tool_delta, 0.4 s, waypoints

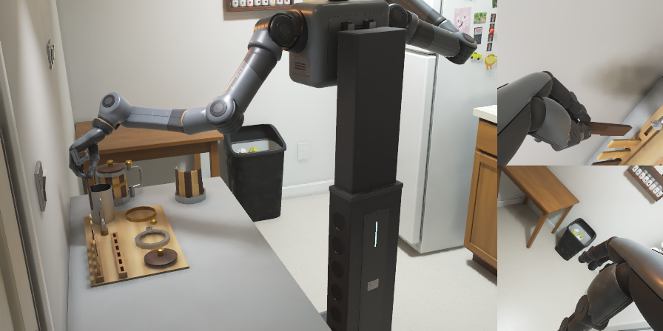R 530 260 2215, 0 100 0, -49 0 87, 96, tips 17 -13 122, 29 106 123, 6 107 125, -18 107 121. L -500 551 1476, 10 91 -41, 97 0 24, 0, tips 17 -38 123, 24 -54 125, 6 -55 124, -13 -42 57. Base. Camera 1603, -1 34 94, 100 3 0

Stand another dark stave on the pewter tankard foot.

R500500500500500500500 L543525437521500544500t502484494i499509497m500506497r500501500 B500500500
